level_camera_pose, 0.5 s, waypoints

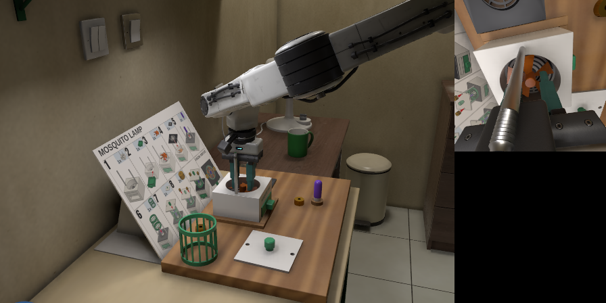R 27 492 1001, 0 100 0, 94 0 -34, 30. Base. Camera 1359, -1 37 93, 100 3 0
R507623500500600500594500466030 B500500500

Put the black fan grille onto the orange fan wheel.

R516609503500600500600500491046
